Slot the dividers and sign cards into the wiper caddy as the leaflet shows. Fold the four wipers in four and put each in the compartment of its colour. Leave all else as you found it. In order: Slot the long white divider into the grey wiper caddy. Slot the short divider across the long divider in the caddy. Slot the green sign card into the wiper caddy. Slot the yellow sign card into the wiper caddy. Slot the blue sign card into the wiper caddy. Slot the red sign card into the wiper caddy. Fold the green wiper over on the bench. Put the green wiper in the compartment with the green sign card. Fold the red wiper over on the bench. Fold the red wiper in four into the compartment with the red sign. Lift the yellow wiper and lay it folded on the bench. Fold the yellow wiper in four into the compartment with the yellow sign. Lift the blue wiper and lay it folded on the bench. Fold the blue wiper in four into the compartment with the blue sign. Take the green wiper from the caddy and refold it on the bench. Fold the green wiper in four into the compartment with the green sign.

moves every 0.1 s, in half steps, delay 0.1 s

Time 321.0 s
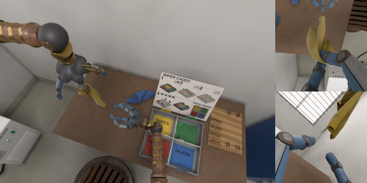C562 R468715328410469530531500595039t500470679i646500657m500529678r354500658e523704208 L442653337500600500552500415000t500509679i615500678m490497680r384500677e340594353

R463494511507502519500e460512530
R463492511506502515500
R462490511504500509500
R461486509
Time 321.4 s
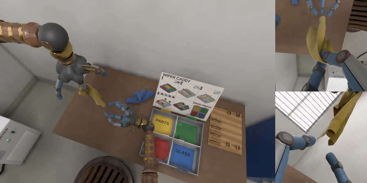C562 R460714331414458528531500595040t500470679i646500657m500529678r354500658e515706214 L442653337500600500552500415000t500509679i615500678m490497680r384500677e340594353

R461482509
R461480509
R461480509
R465482510
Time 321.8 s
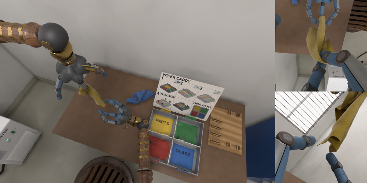C562 R451710334414458528531500595040t500470679i646500657m500529678r354500658e511707215 L442653337500600500552500415000t500509679i615500678m490497680r384500677e340594353

R471484507e494502508
R480488503e497500505
R490492500e497500505
R493496497e497500505
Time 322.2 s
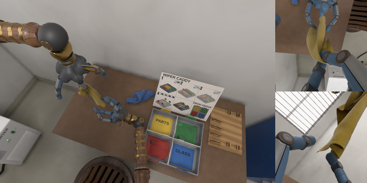C562 R446707336414458528531500595040t500470679i646500657m500529678r354500658e510707216 L442653337500600500552500415000t500509679i615500678m490497680r384500677e340594353

R497498497
hold
R501498496
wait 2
R503496493t500503500m500498500
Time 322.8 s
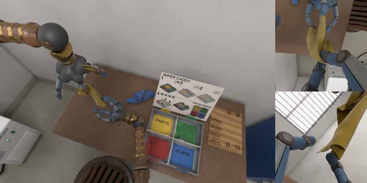C562 R446707336414458528531500595040t500470679i646500657m500529678r354500658e510707215 L442653337500600500552500415000t500509679i615500678m490497680r384500677e340594353

R506496490t500505500m500496500
R509496488t500505500
R507496488t500505500m500496500
R504496491t500505500m500496500
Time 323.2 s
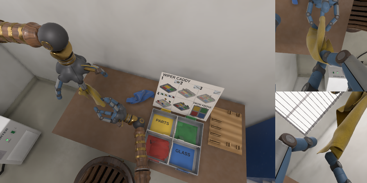C562 R448707335414458529532500595030t500476679i646500657m500525679r354500658e511707214 L442653337500600500552500415000t500509679i615500678m490497680r384500677e340594353

Rt500505500m500496500
Rt500505500m500496500
Rt500505500m500495500
Rt500505500m500495500
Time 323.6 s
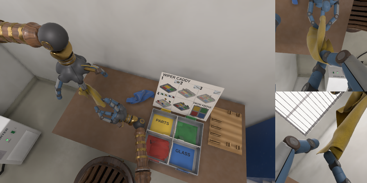C562 R448707334414458528531500595019t500482679i646500657m500521679r354500658e511707214 L442653337500600500552500415000t500509679i615500678m490497680r384500677e340594353

Rt500505500m500495500
Rt500505500m500495500
Rt500505500m500495500
Rt500505500m500495500
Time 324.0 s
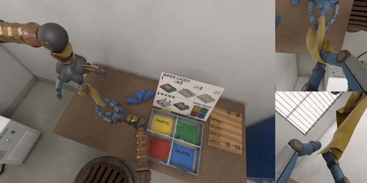C562 R448707334414458528531500595007t500488679i646500657m500515679r354500658e511707214 L442653337500600500552500415000t500509679i615500678m490497680r384500677e340594353

Rt500505500m500494500
Rt500504500m500494500
Rt500505500m500494500
Rt500507500m500492501
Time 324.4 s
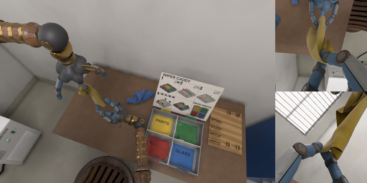C562 R448707334414458528531500595000t500492680i646500657m500511680r354500658e511707214 L442653337500600500552500415000t500509679i615500678m490497680r384500677e340594353

Rm500491499
Rt500511495i499500501m500485492r501500501
Rt500524486i494500505m500467479r506500505
Rt500534477i492500506m500452464r508500506
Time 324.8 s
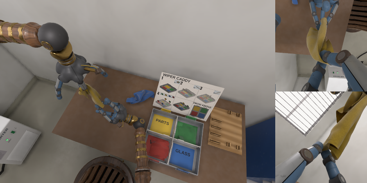C562 R448707334414458528531500595000t500495681i644500659m500511683r356500659e511707214 L442653337500600500552500415000t500509679i615500678m490497680r384500677e340594353

R499498496t500535475i492500506m500447459r508500506
Ri492500506r508500506
Ri492500506r508500506
Ri492500505r508500505
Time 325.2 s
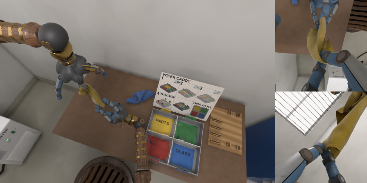C562 R448707334414458528531500595000t500496681i634500667m499511684r366500667e511707214 L442653337500600500552500415000t500509679i615500678m490497680r384500677e340594353

Ri492500505r508500505
R501498496i492500505r508500505
R503498495i492500505r508500505
Ri491500504r509500504
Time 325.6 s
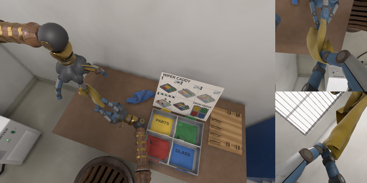C562 R448707334414458528531500595000t500496681i624500673m499511684r376500673e511707214 L442653337500600500552500415000t500509679i615500678m490497680r384500677e340594353

Ri492500504r508500504
Ri494500503r506500503
hold
hold
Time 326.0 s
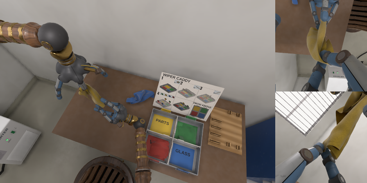C562 R448707334414458528531500595000t500496681i616500677m499511684r384500677e511707214 L442653337500600500552500415000t500509679i615500678m490497680r384500677e340594353

hold
R501492498499500496500 L494494499
R503486495496500491500 L488492501500498500500
R507484494495500487500 L486490501500496500500
R506484492494500485500 L486490501
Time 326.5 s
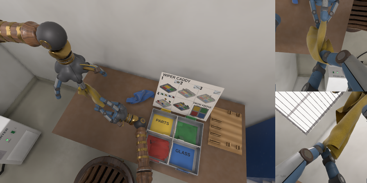C562 R448705334412463529531500595000t500496681i616500677m499511684r385500677e516706212 L440652337500600500553500415000t500509679i615500678m490497680r384500677e338594352

R506482492494500483500 L484490502500496500500
R505480495494500483500m501447458 L484490504500496500500
R505478495493500481500 L482490504500496500500
R507478496493502481500 L481492505500496500500
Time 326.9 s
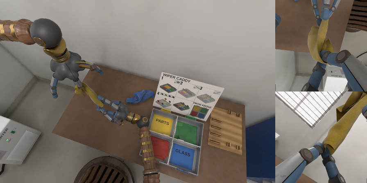C562 R449702334408476530531500595000t500496681i615500677m499511684r385500677e526703209 L437650338500600500556500417000t500509679i615500678m490497680r384500677e333593350

R509478496493502481500 L480492503500496502500
R509476494493500479500 L480492503500494502500
R509476494493500477500 L481492505500494500500
R509474494493500477500e571462512 L481494505500496500500
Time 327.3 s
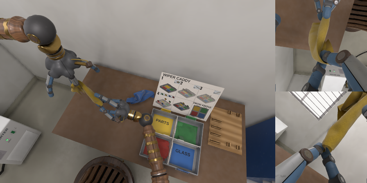C562 R451698333405493531531500595000t500496681i615500677m499511684r385500677e539697208 L432648340500600500559500419000t500509679i615500678m490497680r384500677e329593349

R507474494493500477500e574456518 L479494505500496500500
R509474496492500475500 L479494505500494500500
R509472494492500475500 L480496503500494500500
R507472494492500475500 L480498503502494501500
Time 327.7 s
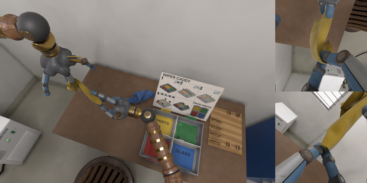C562 R453693333406513531531500595000t500496681i615500677m499511684r385500677e556686213 L428647341500600499562499422000t500509679i615500678m490497680r384500677e324593347

R507470496492502473500 L482498502502494501500e484494493
R509470494492500473500 L482498504500494500500e482498492
R509470494490500474500 L482500504500494500500e486502493
R505472495490500474500 L482500504500494500500e486502493
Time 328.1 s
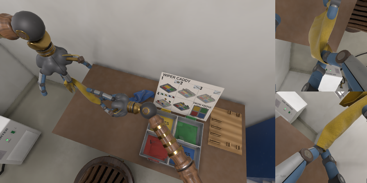C562 R455687332411535530532500595000t500496681i615500677m499511684r385500677e572669222 L424647343500600500566500425000t500509679i615500678m490497680r384500677e320592345

R505472495492498473500 L484502502500494500500
R507470496492498473500t500534476 L484504502500494500500
R507470496492500473500 L484502502500494500500
R507470494490500474500e528416565 L486502501500494500500
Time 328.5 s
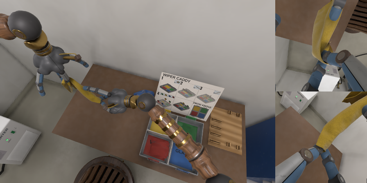C562 R457682331421555526532500595000t500496681i615500677m498511684r385500677e581652235 L421648344500600500569500428000t500509679i615500678m490497680r384500677e317593343

R505470495490500474500e522414567 L488502501500494500500
R505472495492500473500e514416567 L488504501500494500500
R505472495492500473500 L488506501500494500500
R505472497492500473500 L490506500502494500500
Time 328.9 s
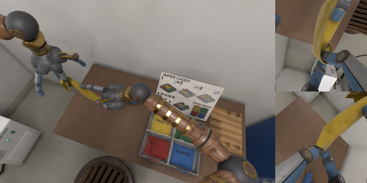C562 R459676331434572522532500595000t500496681i615500677m498511684r385500677e585633249 L418649345500600500573500431000t500508679i615500678m490497680r384500677e314594341

R505474497490498474500 L492506500502494500500
R505474495490498474500 L493506497500494500500
R505474497492500473500 L494506499500494500500
R505474497492500475500 L496508499500494500500
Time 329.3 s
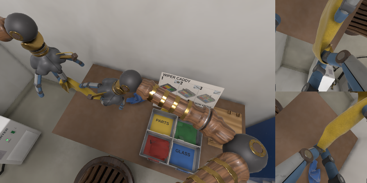C562 R461671330450585516532500595000t500496681i615500677m498511684r385500677e583616262 L416651345500600500576500435000t500508679i615500678m489497680r384500677e313595340

R505474495492500475500e476428555 L497508497500494500500
R505476495492500475500e472428554 L499506496500494500500
R505478495491500478500e472436548 L501508498500494500500
R505478497491500479500 L501508498
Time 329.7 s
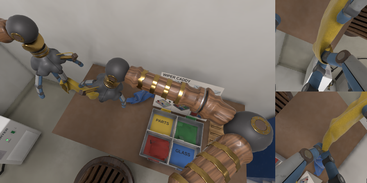C562 R463666330467594511532500595000t500496681i615500677m498511684r385500677e577600273 L416653346500600500579500439000t500508679i615500678m489497680r384500677e312596340

R505478497493500479500 L501508496502496500500
R503480495493500479500 L503506495502496500500
R503482495493500479500 L503506495500496500500
R505482497493500481500 L503506495500496500500
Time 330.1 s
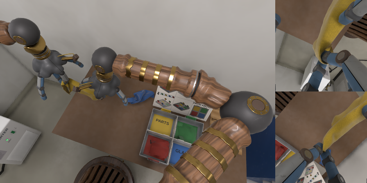C562 R465662329482598506532500595000t500496681i615500677m498511684r385500677e570589281 L416655345500600500581500441000t500508679i615500678m489497680r384500677e313597340

R505484495494498483500 L503506497500496500500
R503484495494500485500 L505504497500496500500
R503486495495500487500 L505504495500496500500
R503488497497500486500 L505504495
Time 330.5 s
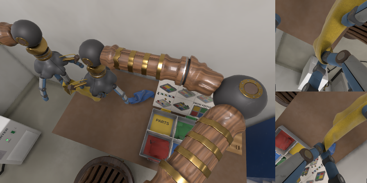C562 R466659329495600501532501595000t500496681i615500677m498511684r385500677e564582287 L417657345500600500583500444000t500508679i615500678m489497680r384500677e313598341

hold
R501496496
L501498496
hold
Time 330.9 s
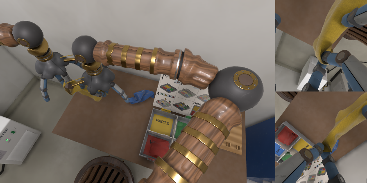C562 R466657329499600500532500595000t500496681i615500677m498511684r385500677e562580288 L417657345500600500583500444000t500508679i615500678m489497680r384500677e314598341

hold
hold
L501498498
L503496497
hold
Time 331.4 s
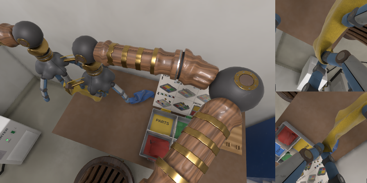C562 R466657329499600500532500595000t500496681i615500677m498511684r385500677e562580288 L417657345500600500583500444000t500508679i615500678m489497680r384500677e314598341

hold
hold
hold
hold
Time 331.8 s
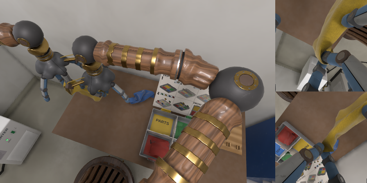C562 R466657329499600500532500595000t500496681i615500677m498511684r385500677e562580288 L417657345500600500583500444000t500508679i615500678m489497680r384500677e314598341

hold
hold
hold
hold
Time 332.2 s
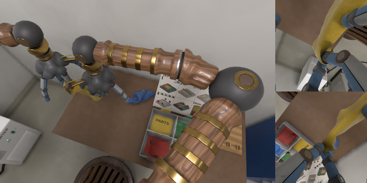C562 R466657329499600500532500595000t500496681i615500677m498511684r385500677e562580288 L417657345500600500583500444000t500508679i615500678m489497680r384500677e314598341

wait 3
Lt500470478
Lt500479484i506500497m511535474r494500497
Lt500501494i517500491m511506491r481500490
Lt500520500i523500486m511477499r478500487
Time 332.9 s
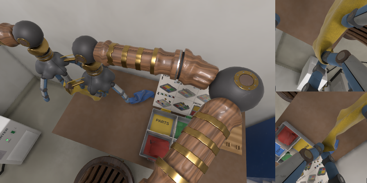C562 R466657329499600500532500595000t500496681i615500677m498511684r385500677e562580288 L417657345500600500583500444000t500509678i621500675m489497680r377500674e314598341

Lt500521501i517500490m511470500r480500487
Lt500523503i516500488m509466500r486500489
Lt500509501m502483501
Lm500495500
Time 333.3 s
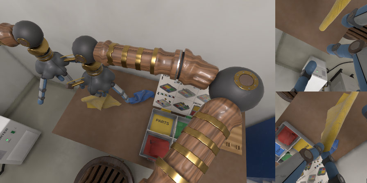C562 R466657329499600500532500595000t500496681i615500677m498511684r385500677e562580288 L417657345500600500583500444049t500534679i643500660m501466678r357500660e314598341

Lt500498500m499502501r496500496
hold
hold
L494498499r497500497
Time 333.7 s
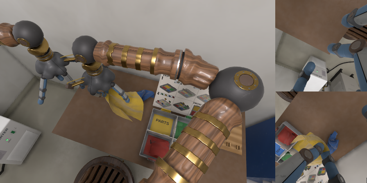C562 R466657329499600500532500595000t500496681i615500677m498511684r385500677e562580288 L417657345500600500583500444045t500532679i645500658m500468679r358500661e314598341

L484496502
L467494508
L450492514r497500497
L455502510503502493500
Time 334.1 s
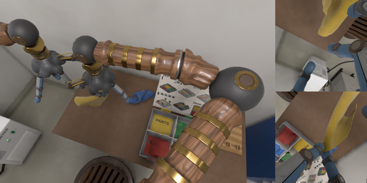C562 R466657329499600500532500595000t500496681i615500677m498511684r385500677e562580288 L410656348500600500583500444045t500532679i645500658m500468679r359500662e307598337

L474514504505508485500r497500497e452532462
Re496496501 L487520499508512480500r497500497
L497520497509514477500r494500495
L503522495509516477500
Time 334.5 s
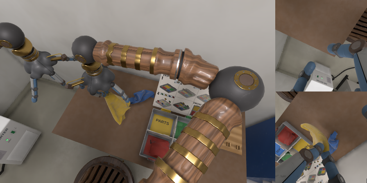C562 R466657329499600500532500595000t500496681i615500677m498511684r385500677e562579288 L407660349515599504577491437045t500532679i645500658m500468679r360500663e295608326

L505528495509516475500r493500493
L505530495509516475500r497500497
L503530493509514475500r498500498
L504530493507514476500
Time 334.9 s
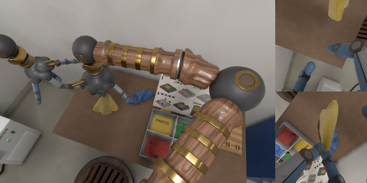C562 R466657329499600500532500595000t500496681i615500677m498511684r385500677e562579288 L408667348533594508567482427045t500532679i645500658m500468679r357500660e287624314

L504530493507516476500r495500496e475568436
L505530495509516475500e478566433
L505532495509514475500r498500498
L505530495509514475500
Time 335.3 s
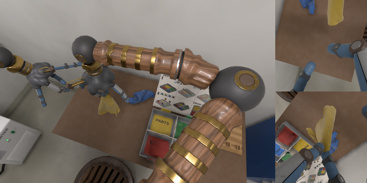C562 R466657329499600500532500595000t500496681i615500677m498511684r385500677e562579288 L409674348551586508553476419045t500532679i645500658m500468679r353500657e282639298

L505530495509514475500
L505530495509514475500
L505530495509516475500
L505530495509516475500
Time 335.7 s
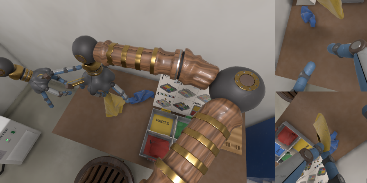C562 R466657329499600500532500595000t500496681i615500677m498511684r385500677e562579288 L411681347567574506538473411045t500532679i645500658m500468679r354500657e282654282

L505530495507514476500
L505532497507514478500
L505532497509514477500
L505532497509516475500
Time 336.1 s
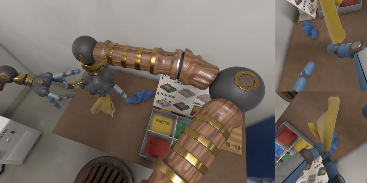C562 R466657329499600500532500595000t500496681i615500677m498511684r385500677e562579288 L412687347580560503522474406045t500532679i645500658m500468679r354500657e286666270

L505530495507516476500
L507530494507516478500e530538479
L507532494507516478500e531538484
L505532497509514475500e536540487
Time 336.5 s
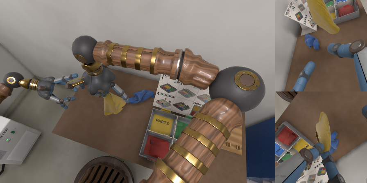C562 R466657329499600500532500595000t500496681i615500677m498511684r385500677e562579288 L413694346590544495506477403045t500532679i645500658m500468679r354500657e293675263

L505532497509514475500e539540493
L507532496507516478500e543538500
L507532496507516478500
L507530496507516478500
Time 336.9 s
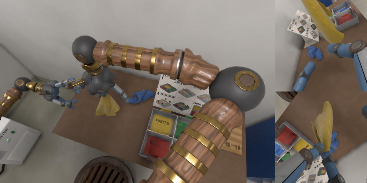C562 R466657329499600500532500595000t500496681i615500677m498511684r385500677e562579288 L415701346595526486491484402045t500532679i645500658m500468679r354500657e302684261

L507530496509516477500
L507532496509516477500
L507532496507516478500
L507528496506514480500
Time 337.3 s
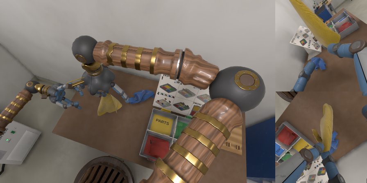C562 R466657329499600500532500595000t500496681i615500677m498511684r385500677e562579288 L416707346597512477478492403045t500532679i645500658m500468679r354500657e310689263

L507524496506512482500
L505518497505508486500
L503510497503506493500
L503504497501504498500
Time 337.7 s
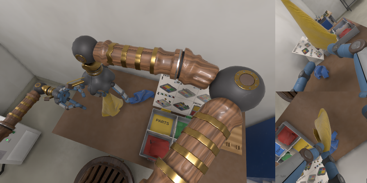C562 R466657329499600500532500595000t500496681i615500677m498511684r385500677e562579288 L417712345595500469469500405045t500532679i645500658m500468679r354500657e318693269

hold
L501498496
hold
hold
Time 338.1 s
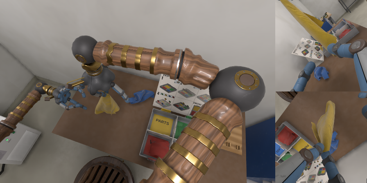C562 R466657329499600500532500595000t500496681i615500677m498511684r385500677e562579288 L417712345595500469469500405045t500532679i645500658m500468679r354500657e318693269

hold
hold
hold
hold
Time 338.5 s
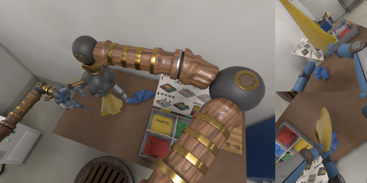C562 R466657329499600500532500595000t500496681i615500677m498511684r385500677e562579288 L417712345595500469469500405045t500532679i645500658m500468679r354500657e318693269

hold
hold
hold
hold
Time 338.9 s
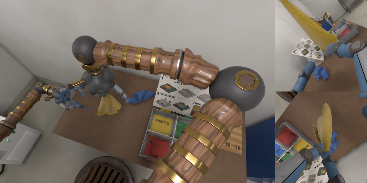C562 R466657329499600500532500595000t500496681i615500677m498511684r385500677e562579288 L417712345595500469469500405045t500532679i645500658m500468679r354500657e318693269

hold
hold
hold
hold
